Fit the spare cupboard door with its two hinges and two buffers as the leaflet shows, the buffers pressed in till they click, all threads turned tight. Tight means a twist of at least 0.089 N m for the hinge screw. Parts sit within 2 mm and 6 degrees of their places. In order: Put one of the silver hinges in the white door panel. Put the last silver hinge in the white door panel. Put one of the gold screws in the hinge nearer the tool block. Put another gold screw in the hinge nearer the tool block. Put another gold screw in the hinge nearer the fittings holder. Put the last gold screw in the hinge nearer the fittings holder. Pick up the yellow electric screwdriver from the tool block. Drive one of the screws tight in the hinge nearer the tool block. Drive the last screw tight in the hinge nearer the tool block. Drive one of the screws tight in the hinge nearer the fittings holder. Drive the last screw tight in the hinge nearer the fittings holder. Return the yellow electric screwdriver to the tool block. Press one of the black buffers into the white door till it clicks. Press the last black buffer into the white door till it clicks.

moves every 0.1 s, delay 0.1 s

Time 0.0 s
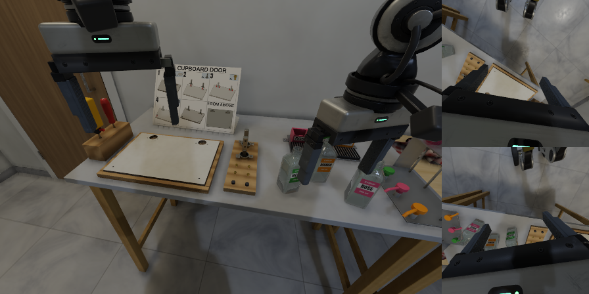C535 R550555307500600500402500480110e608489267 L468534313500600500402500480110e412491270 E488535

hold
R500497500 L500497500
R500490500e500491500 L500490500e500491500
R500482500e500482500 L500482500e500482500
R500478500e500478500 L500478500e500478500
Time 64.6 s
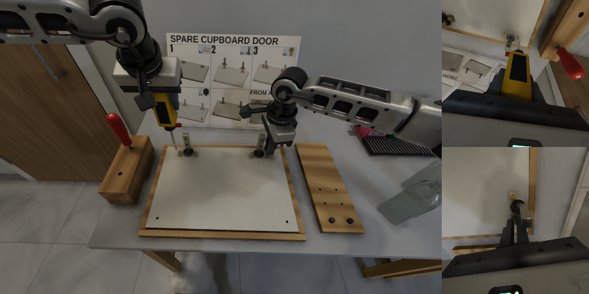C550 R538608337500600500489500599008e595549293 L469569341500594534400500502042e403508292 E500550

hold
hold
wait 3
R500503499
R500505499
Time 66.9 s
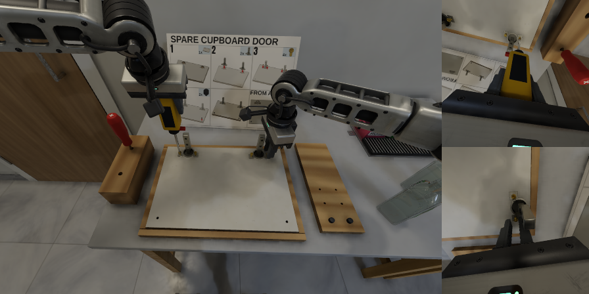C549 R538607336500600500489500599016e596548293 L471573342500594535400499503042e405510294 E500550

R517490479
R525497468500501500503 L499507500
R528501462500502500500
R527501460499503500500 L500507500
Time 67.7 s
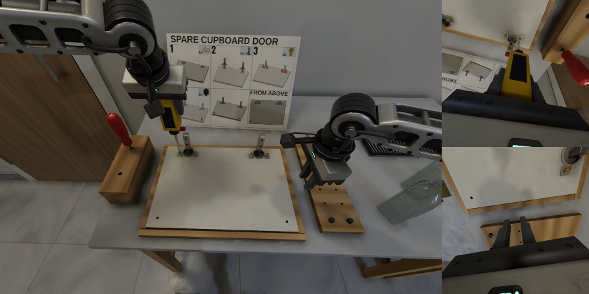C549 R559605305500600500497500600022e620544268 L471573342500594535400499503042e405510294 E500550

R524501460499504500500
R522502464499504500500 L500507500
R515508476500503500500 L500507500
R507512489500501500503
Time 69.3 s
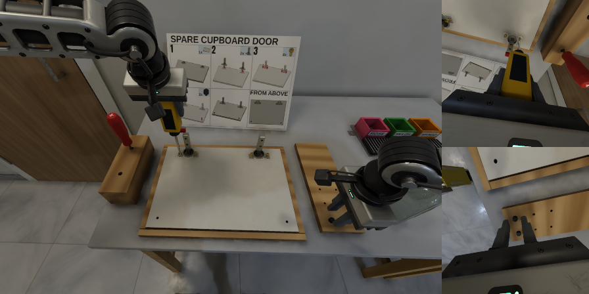C549 R568609289500600500502500600025e628539251 L471575342500594535400499502042e405510295 E500550

hold
L500507500
hold
hold
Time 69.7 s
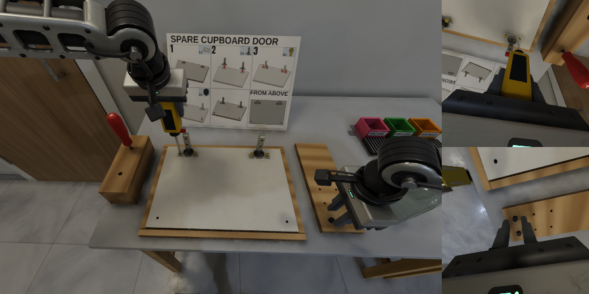C549 R568609289500600500502500600025e628539251 L471575342500594535400499502042e405511295 E500550

hold
hold
hold
hold
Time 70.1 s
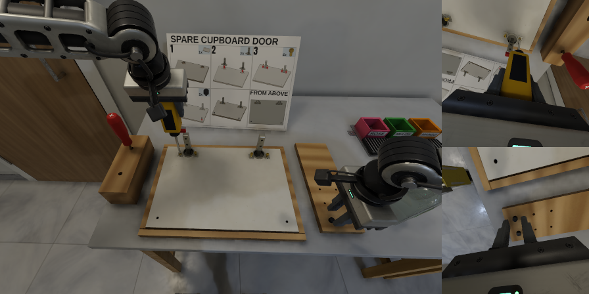C549 R568609289500600500502500600025e628539251 L471575342499594535400499500042e406511295 E500550

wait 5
L500506500
R500500501
hold
hold
L500504500500499500500
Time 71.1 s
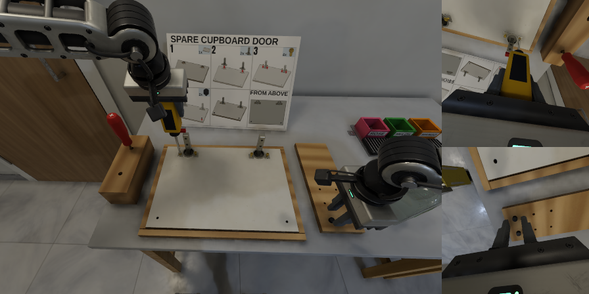C549 R568609289500600500502500600025e628539251 L471575342500594535400499501042e406511295 E500550

L499502500500497500500
L499499500500497499500
L499497500
L500491500
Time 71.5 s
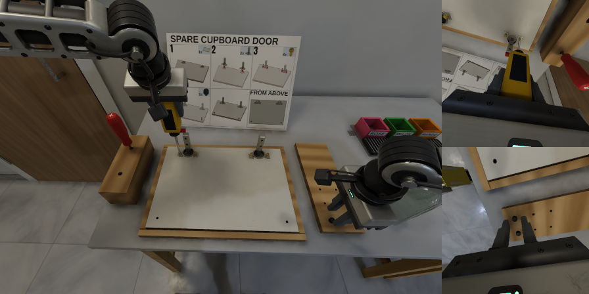C550 R568609289500600500502500600025e628539251 L470575341499594534400500497042e406510294 E500550

L501486500
L505485500
L510488500500501500500
L519494500500503500500
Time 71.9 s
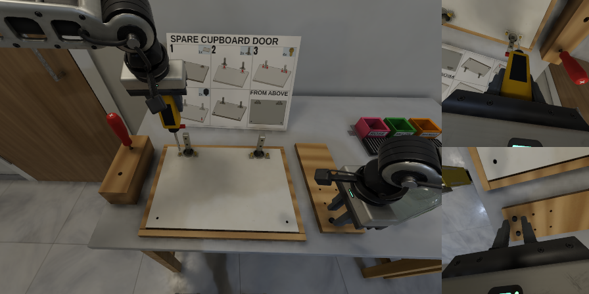C550 R568609289500600500502500600025e628539251 L472570341499594534400500498042e407508295 E500550

L526499499500504500500
L524501499500503500500
L517500500500502500500
L508500499
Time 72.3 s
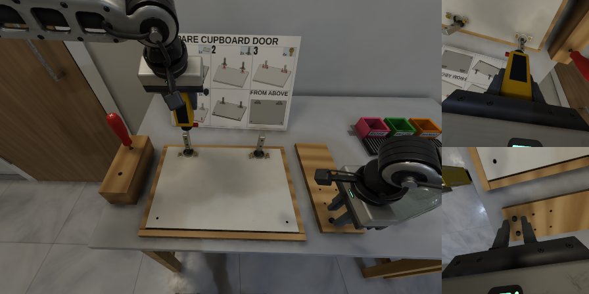C550 R568609289500600500502500600025e628539251 L481569341501594534400500502042e414508298 E500550

hold
hold
hold
L500503500
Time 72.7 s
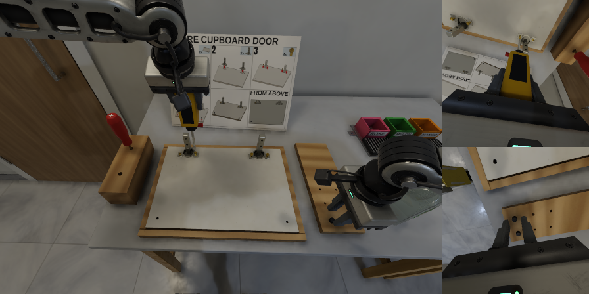C550 R568609289500600500502500600025e628539251 L482570341501594534400500503042e415508299 E500550

L499506500e501500500
L499508500e501500500
R500500500 L500507500
L500506500
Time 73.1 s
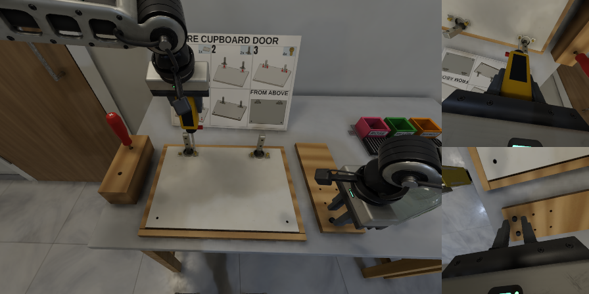C550 R568609289500600500502500600025e628539251 L482572341501594534400500503042e415508299 E500550

L500507501
L500508501
hold
hold
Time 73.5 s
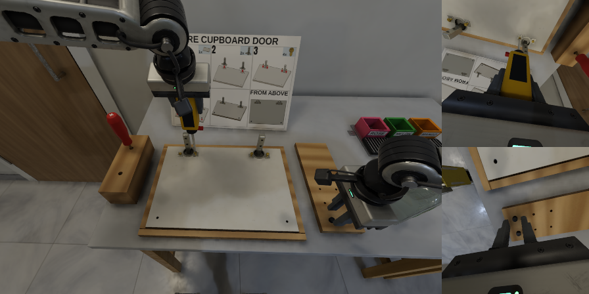C549 R568609289500600500502500600025e628539251 L482572342501594534400500503042e415508299 E500550

L499508501
hold
L499508501
hold
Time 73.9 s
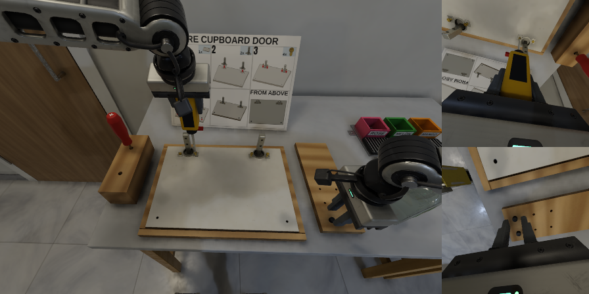C549 R568609289500600500502500600025e628539251 L482573342501594534400500503042e415508299 E500550

L499508501
hold
L499508501
hold
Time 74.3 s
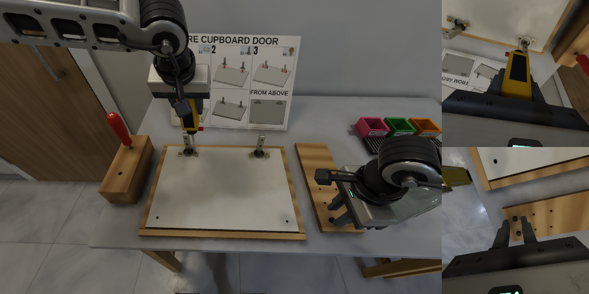C549 R568609289500600500502500600025e628539251 L482573341501594534400500503042e415508299 E500550

L500508501
hold
hold
L499508501
